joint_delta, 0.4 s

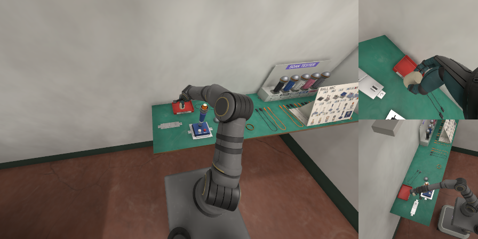R joints 25 39 33 92 -49 22 37, 614 12 967, 1 2 -100, 100 -3 1, 32, tips 12 16 104, 20 61 106, 6 61 105. Torso joints 590. Base. Camera 15 145 1557, 62 -12 -78, -18 -98 0

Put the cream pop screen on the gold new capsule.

R740321642608687554352486t500505499i500497499m500498500
